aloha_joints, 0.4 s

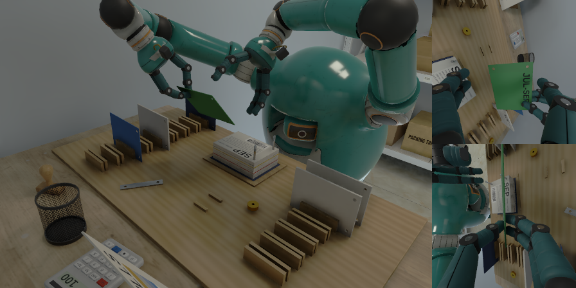R joints 133 64 -78 76 148 -109 63, 452 -127 226, -51 35 -79, 84 -1 -54, 0, tips 0 -6 145, 12 8 146, -12 7 146. L joints 156 43 -73 125 -90 101 95, 389 -17 236, 74 1 -68, 64 -33 69, 116, tips 0 67 146, 12 -66 146, -12 -66 146. Torso joints 375. Base. Camera 962 488 512, -62 -62 -48, -71 70 2
[2.727, 0.754, -1.266, 2.186, -1.562, 1.771, 1.660, 0.92, 0.000, 0.067, 0.146, 0.012, -0.066, 0.146, -0.012, -0.066, 0.146, 2.313, 1.110, -1.354, 1.322, 2.577, -1.906, 1.103, 0.00, 0.000, -0.006, 0.145, 0.012, 0.008, 0.146, -0.012, 0.007, 0.146, 0.375, 0.000, 0.000, 0.000]

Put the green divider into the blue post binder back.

[2.727, 0.753, -1.266, 2.186, -1.562, 1.772, 1.660, 0.92, 0.000, 0.068, 0.146, 0.012, -0.066, 0.146, -0.012, -0.066, 0.146, 2.231, 1.111, -1.313, 1.407, 2.749, -1.750, 1.218, 0.00, 0.000, 0.018, 0.131, 0.012, -0.010, 0.137, -0.012, -0.012, 0.137, 0.375, 0.000, 0.000, 0.000]
